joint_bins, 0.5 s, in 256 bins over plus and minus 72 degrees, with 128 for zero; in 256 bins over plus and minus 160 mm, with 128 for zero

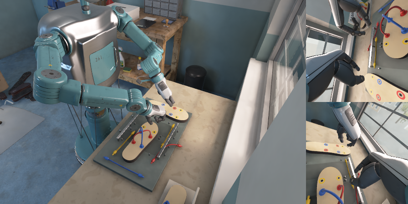R joints 102 46 -113 91 107 -33 -7, 547 -173 155, -11 11 -99, 71 71 0, 9, tips 15 30 124, 16 64 125, 6 43 74. L joints 64 4 -66 90 16 -88 24, 550 -19 155, 22 35 -91, -82 57 2, 10, tips 15 -29 124, 15 -64 125, 7 -44 74. Torso joints 295. Base. Camera 806 -743 817, -33 68 -65, 89 46 3

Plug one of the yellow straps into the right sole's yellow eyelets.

118 127 137 120 130 123 84 0 128 133 128 129 121 128 128 128 128 122 122 142 109 125 133 151 30 128 128 128 128 127 128 128 128 128 128 128 129 128
